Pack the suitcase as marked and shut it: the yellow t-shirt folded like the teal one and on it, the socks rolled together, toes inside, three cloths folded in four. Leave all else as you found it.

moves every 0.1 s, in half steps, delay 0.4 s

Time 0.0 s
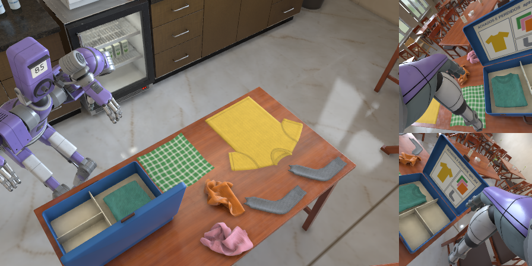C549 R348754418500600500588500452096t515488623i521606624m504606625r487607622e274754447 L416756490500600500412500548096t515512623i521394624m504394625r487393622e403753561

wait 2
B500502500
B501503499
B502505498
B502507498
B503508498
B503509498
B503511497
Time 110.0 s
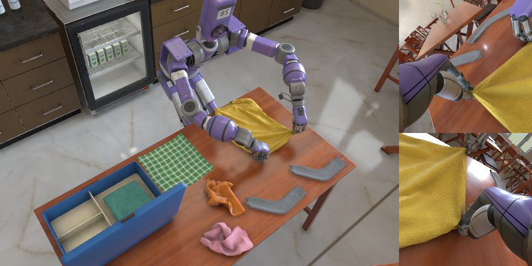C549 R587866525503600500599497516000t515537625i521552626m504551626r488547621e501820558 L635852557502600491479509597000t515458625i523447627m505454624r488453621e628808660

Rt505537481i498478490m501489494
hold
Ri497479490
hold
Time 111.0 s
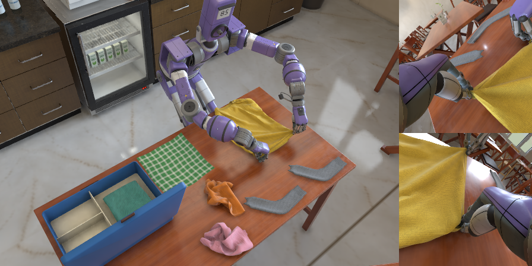C549 R587867525503600500599497516000t512543624i521549625m501550626r488547621e501821558 L635852557502600491479509597000t515458625i523447627m505454624r488453621e628808660

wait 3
R497494497500506500500
R497484492500510500500
R496472490500516500500
R494468489501520498500
R491466485500522496500
R487468484500522496500e470482490
R487468484500522496500
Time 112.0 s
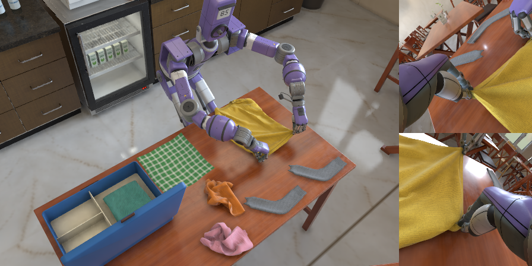C549 R587864524503600500599497511000t512543624i521549625m501550626r488547621e500820558 L635852557502600491479509597000t515458625i523447627m505454624r488453621e628808660

R489468485500522494500
R491478485500518496500
R492484488500514496500
R496492494499508497500
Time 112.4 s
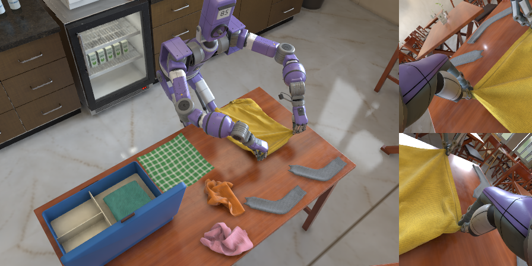C549 R585857521506600499600494494000t512543624i521550625m501550626r488547621e494817556 L635852557502600491479509597000t515458625i523447627m505454624r488453621e628808660

hold
hold
hold
hold
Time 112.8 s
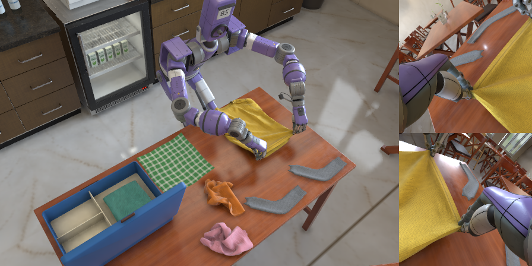C549 R583852518509600498598491482000t512543624i521550625m501550626r488547621e489815555 L635852557502600491479509597000t515458625i523447627m505454624r488453621e628808660

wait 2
R495482507501502498500 L495482507498504499500
R488462513500504496500 L488464514496506500500
R484444519498508495500 L482446523494508500500
R479436524499508493500 L477436525492512499500
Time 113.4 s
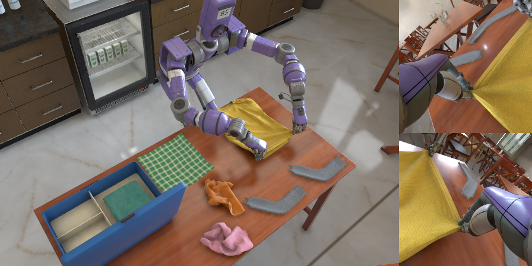C549 R583852518509600498598491481000t512543624i521550625m501550626r488547621e489815555 L635852557502600491479509597000t515458625i523447627m505454624r488453621e628808660

R478434528499508491500 L476432527492512499500
R478434528497508490500e458474498 L475432529492512499500e511474537
R477436530499508493500 L475436531492512499500
R475436529499508493500 L475438531494512500500
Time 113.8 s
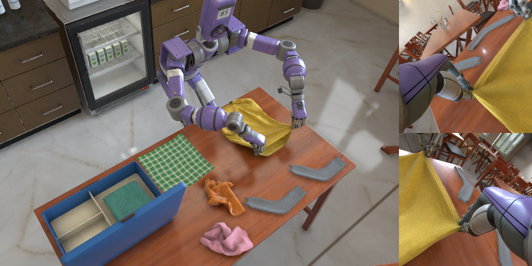C549 R580842522513599496596486477000t512543624i521550625m501550626r488547621e482812554 L631842561502599486485514598000t515458625i523447627m505454624r488453621e630805666

R475438531500506496500 L475440531496508500500
R474436533500502496500 L474436533496504500500
R473438534 L472438536497502501500
R473438534501500498500 L472438536
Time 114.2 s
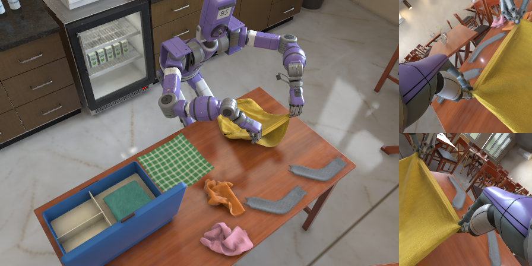C549 R575827528519598493594480471000t512543624i521549625m501550626r488547621e473807554 L626827567502598480494520598000t515458625i523447627m505454624r488453621e632801673

R472440536501500498500 L472440536499500502500e501470524
R472440538e479470504 L471440536497500501500e497470523
R470442537501500498500e478470506 L470440537e497472523
R470442537499500497500e478476506 L469440539
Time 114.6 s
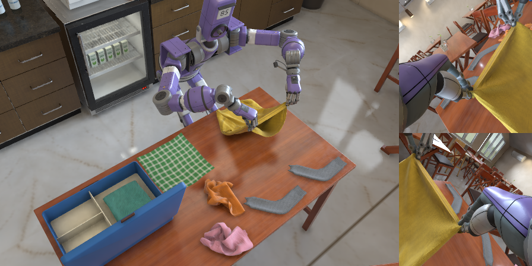C549 R570815535521597493593478470000t512543624i521549625m501550626r488547621e469803554 L621815574501597477496523597000t515458625i523447627m505454624r488453621e633797678

R469442539e483474506 L469442539498500499500
R468442541 L471444540
R468442541501500498500 L468442541
R468446541 L468444541499500502500
